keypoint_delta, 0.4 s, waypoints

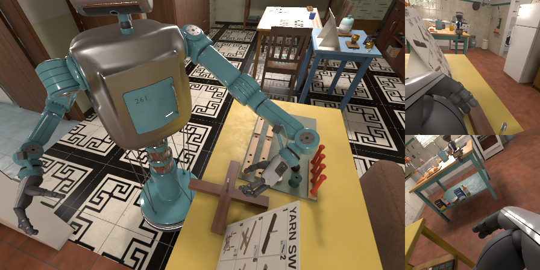R -506 570 269, 85 35 -41, -51 30 -81, 96, tips 15 -12 123, 21 106 124, 4 106 125. L 119 553 362, -71 67 22, 32 2 95, 56, tips 15 -11 124, 21 -82 126, 4 -82 125. Base. Camera 678, -3 69 72, 100 4 0

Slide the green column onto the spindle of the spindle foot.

R500500500 L552463512491494495540538502t500501500i500499500m500501500 B500500500
